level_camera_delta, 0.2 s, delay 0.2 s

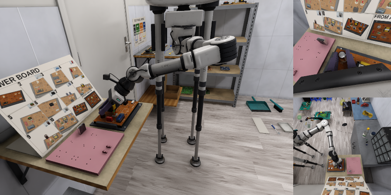R -227 393 635, -73 66 -16, -22 0 98, 23. Base. Camera 437, -3 47 88, 100 6 0

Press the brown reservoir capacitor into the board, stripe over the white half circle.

R500499500500500500512
